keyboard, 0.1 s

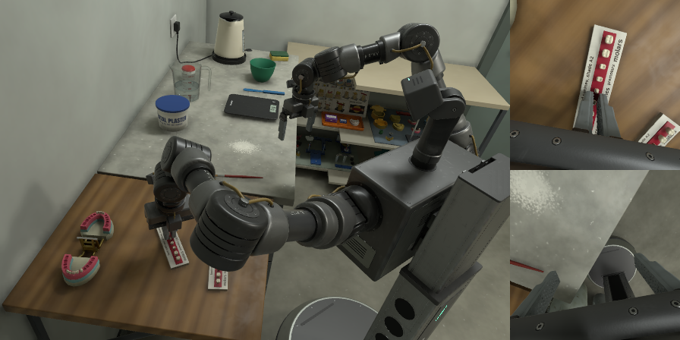R 201 653 1061, 0 100 0, 82 0 58, 110. L -146 745 663, -8 98 16, 90 0 43, 7. Base. Camera 774, 6 61 79, 99 -10 0

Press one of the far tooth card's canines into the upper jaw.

L> x3
